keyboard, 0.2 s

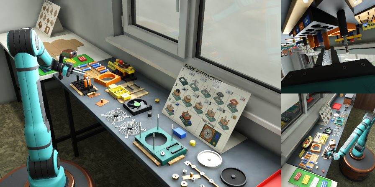R -380 803 1678, 94 33 0, 0 0 100, 17. Base. Camera 894, -1 49 87, 100 2 0

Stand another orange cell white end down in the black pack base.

> f5 x17
